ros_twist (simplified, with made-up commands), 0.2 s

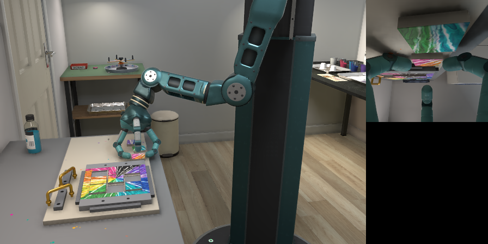R 237 -340 736, 62 32 -71, -8 93 35, 51, tips 0 -34 138, 29 17 138, -29 17 138. Base. Camera 1083 68 1150, -90 -29 -32, -30 95 -1

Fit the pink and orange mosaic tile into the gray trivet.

twist: {linear: {x: 0.000, y: 0.001, z: -0.007}, angular: {x: 0.00, y: 0.00, z: 0.00}}
gripper: {position: 0.051}
thumb: {thumb_x: 0.000, thumb_y: 0.000, thumb_z: 0.000}
index: {index_x: 0.000, index_y: 0.000, index_z: 0.000}
middle: {middle_x: 0.000, middle_y: 0.000, middle_z: 0.000}
cmd_vel: {linear: {x: 0.000, y: 0.000}, angular: {z: 0.00}}
